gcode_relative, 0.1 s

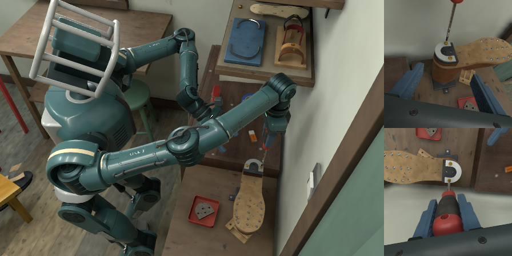R 592 -64 373, -2 -3 -100, -10 99 -3, 32. L 481 -3 281, 69 -45 -57, -54 -84 0, 76. Base. Camera 367 -731 1186, -1 65 -76, 100 2 0

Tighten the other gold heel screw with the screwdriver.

T1 G91 G1 X0.0 Y0.0 Z0.0 A0.0 B0.0 C0.0 S0.0
